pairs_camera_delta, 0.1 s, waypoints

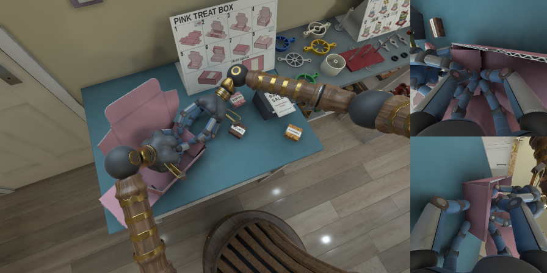R -57 -4 776, -63 78 7, -68 -50 -54, 63, tips 0 -42 179, 41 0 179, 0 41 179, -42 -2 179. L -95 35 757, 36 -10 93, 16 99 4, 15, tips 0 20 178, 15 0 178, 0 -14 178, -15 0 178. Base. Camera 763, 2 -38 -93

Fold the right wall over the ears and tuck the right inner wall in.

R: position x=-2 y=-1 z=-8 rotation rx=-3.4 ry=-1.7 rz=-0.1 grip=+1 thumb thumb_x=+0 thumb_y=+0 thumb_z=+0 index index_x=-2 index_y=-1 index_z=-1 middle middle_x=+0 middle_y=+1 middle_z=+0 ring ring_x=-8 ring_y=-6 ring_z=+2 | L: position x=+0 y=+5 z=+17 rotation rx=+4.0 ry=+2.6 rz=-1.3 grip=+1 thumb thumb_x=+0 thumb_y=+1 thumb_z=+1 index index_x=+0 index_y=+0 index_z=+0 middle middle_x=+0 middle_y=+0 middle_z=+0 ring ring_x=+0 ring_y=+0 ring_z=+0 | base forward=+0 left=-1 turn_left=+0.0
